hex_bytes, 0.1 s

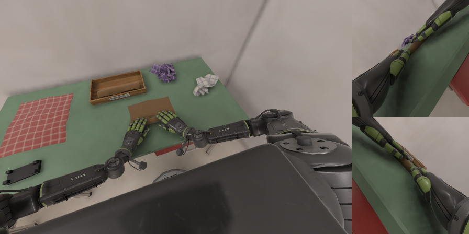R -41 615 307, -35 88 32, -66 -48 59, 30, tips 55 104 74, 27 145 95, 4 153 102, -17 145 97, -40 123 85. L -187 616 254, 9 88 47, -18 47 -86, 30, tips 55 -104 75, 27 -146 94, 5 -152 103, -17 -144 97, -40 -122 85. Base. Head -18 58. Camera 1432, 0 85 53, 100 0 0

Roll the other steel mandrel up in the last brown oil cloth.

7E882981A800800800B738008008008008008008008008008008008008008008007E97DE819800800800B6D800800800800800800800800800800800800800800800800800800800800
